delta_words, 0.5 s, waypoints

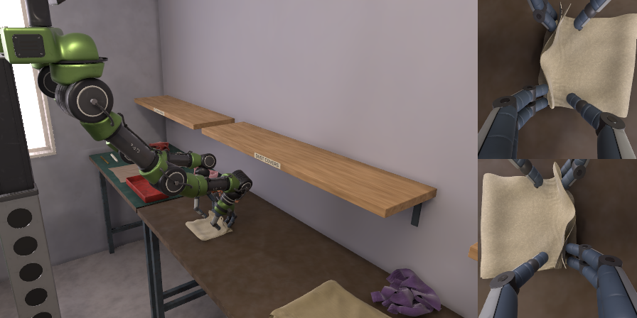R -66 793 1416, -7 93 37, 82 -16 55, 27, tips 0 -22 146, 12 21 147, -12 21 146. L -134 791 1521, 32 93 -20, -82 17 -55, 27, tips 0 23 145, 12 -21 147, -12 -21 147. Base. Camera 1607, 0 33 94, 100 0 0

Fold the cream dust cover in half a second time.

R right 13 up 37 away 9 tipaway 7 tipright 10 open 1t500499500i500500500m500500500 L right 12 up 38 away 8 tipaway 6 tipright 10 open 1t500500500i500500500m500500500
